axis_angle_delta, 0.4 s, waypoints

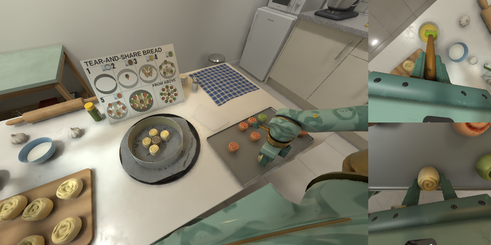R 236 -424 26, -16 -5 -99, 34 -94 0, 40. L 513 556 300, 23 16 -96, 64 -77 2, 19. Base. Head -23 51. Camera 159 -30 549, 57 -25 -78, -40 -92 0

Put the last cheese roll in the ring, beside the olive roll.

right position: 0.3 0.2 4.8; rotation: 0.03 0.04 1.00 0.5; gripper: 3.7
left position: 0.0 0.0 0.0; gripper: 1.0
base: 0.0 0.0 0.0
